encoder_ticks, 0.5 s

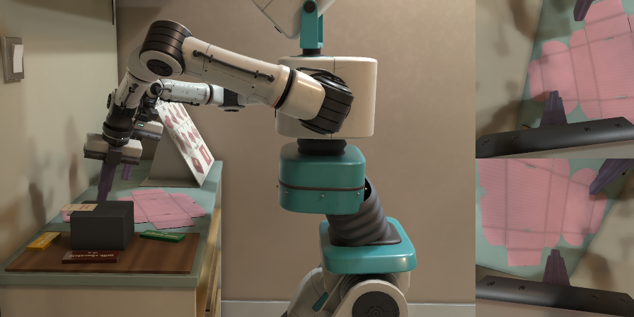R joints 79 38 -75 90 -107 85 -65, 574 -179 66, 26 9 -96, 87 41 28, 0. L joints 111 10 -126 83 -76 48 1, 575 17 47, 30 -15 -94, -88 -43 -21, 0. Torso joints 289. Base. Camera 104 1290 412, 10 -98 -19, -99 -10 1
2951,2483,1200,3076,833,3015,1306,0,3315,2167,616,2987,1185,2591,2061,0,289,0,0,2048

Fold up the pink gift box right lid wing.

2951,2482,1199,3074,833,3015,1305,0,3279,2158,592,2982,1149,2553,2089,0,289,0,0,2048
